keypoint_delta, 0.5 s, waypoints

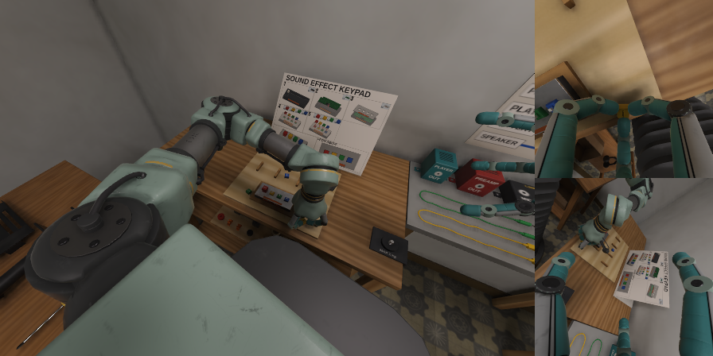R 358 229 220, -66 49 57, 42 -40 82, 142, tips 0 -82 147, 71 41 147, -71 41 147. L 113 539 278, 0 100 1, 91 0 -41, 15, tips 0 15 133, 15 -8 133, -13 -8 133. Base. Camera 570, 0 76 65, 100 0 0

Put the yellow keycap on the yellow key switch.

R500500500500500500500500500 L469481533488499516513500480t500496497i494504496m506503496 B500500500
